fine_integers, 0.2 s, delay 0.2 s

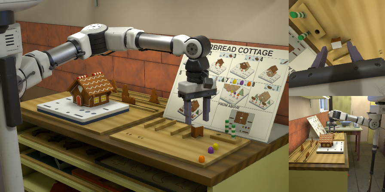R 617 -429 920, 0 0 -100, -88 47 0, 54. Base. Camera -602 -1051 1360, 80 54 -26, 55 -83 -2
61681,-42853,92048,16139,-26941,15,5428,0,0,0

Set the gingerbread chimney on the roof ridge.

61828,-42935,89247,16072,-26983,21,5428,1,1,0
